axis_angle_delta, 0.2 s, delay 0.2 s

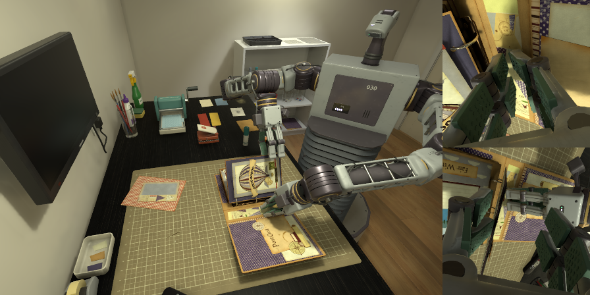R 590 -170 178, 37 39 -84, 59 61 54, 63. L 683 -113 26, -6 -51 -86, 50 73 -47, 14. Camera 1170 16 626, -67 -45 -59, -56 83 0

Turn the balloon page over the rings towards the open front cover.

right position: 0.0 0.0 -0.1; rotation: 0.98 -0.14 0.13 0.4; gripper: 6.4
left position: -0.1 -0.1 -0.2; gripper: 1.4
